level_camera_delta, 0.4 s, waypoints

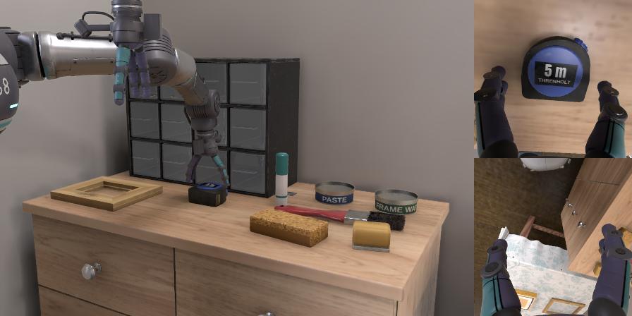R -136 52 640, 0 100 0, 8 0 100, 83, tips 0 -50 96, 8 49 97, -8 49 97. L -67 280 1078, 4 100 6, 87 0 -49, 83, tips 0 49 96, 8 -48 97, -8 -48 97. Camera 331, 0 21 98, 100 0 0

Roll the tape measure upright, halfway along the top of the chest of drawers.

R500500500 L498526492499502502500t500500500i500500500m500500500
